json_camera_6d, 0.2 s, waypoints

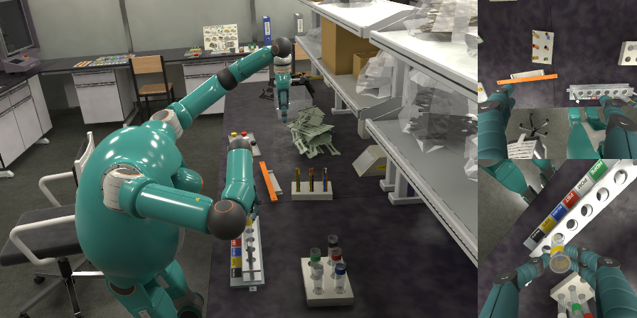R 23 187 1319, 9 90 42, 67 -37 64, 18, tips 0 -17 144, 12 18 145, -12 20 146. L 167 -175 1550, 8 91 41, -8 42 -91, 126, tips 0 75 145, 12 -74 147, -12 -74 147. Base. Camera 1702, -8 -91 -42
{"right": {"position": [0.023, 0.187, 1.319], "rotation": [-0.734, -0.230, 0.638, 0.673, -0.366, 0.642], "gripper": 0.018, "thumb": [0.000, -0.017, 0.144], "index": [0.012, 0.018, 0.145], "middle": [-0.012, 0.020, 0.146]}, "left": {"position": [0.167, -0.175, 1.550], "rotation": [0.994, -0.042, -0.104, -0.077, 0.417, -0.906], "gripper": 0.126, "thumb": [0.000, 0.075, 0.145], "index": [0.012, -0.074, 0.147], "middle": [-0.012, -0.074, 0.147]}, "base": [0.000, 0.000, 0.000]}

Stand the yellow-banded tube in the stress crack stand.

{"right": {"position": [0.025, 0.192, 1.322], "rotation": [-0.733, -0.216, 0.645, 0.669, -0.404, 0.625], "gripper": 0.004, "thumb": [0.000, 0.013, 0.127], "index": [0.012, -0.006, 0.135], "middle": [-0.012, -0.008, 0.134]}, "left": {"position": [0.168, -0.175, 1.550], "rotation": [0.994, -0.042, -0.104, -0.077, 0.417, -0.906], "gripper": 0.126, "thumb": [0.000, 0.075, 0.145], "index": [0.012, -0.074, 0.147], "middle": [-0.012, -0.074, 0.147]}, "base": [0.000, 0.000, 0.000]}
